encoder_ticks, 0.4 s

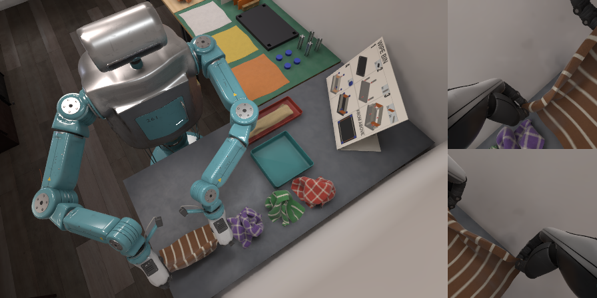R joints 80 41 -63 90 46 -72 45, 655 -236 926, 7 0 -100, 100 0 7, 0, tips 14 43 122, 18 55 125, 5 53 123. L joints 95 2 -92 65 46 -69 73, 655 -29 885, 7 0 -100, -100 -1 -7, 0, tips 16 -49 122, 23 -54 126, 4 -47 122. Torso joints 235. Base. Camera 757 -40 1781, -40 19 -90, 51 86 -5
2963,2519,1330,3076,2575,1226,2557,0,14,43,122,18,55,125,5,53,123,3125,2069,997,2790,2575,1258,2881,0,16,-49,122,23,-54,126,4,-47,122,235,0,0,2048

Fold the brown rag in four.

2945,2492,1323,3004,2570,1267,2528,0,18,63,113,19,39,118,5,49,121,3098,2027,1001,2677,2587,1307,2826,0,18,-65,113,19,-36,118,4,-46,121,235,0,0,2048
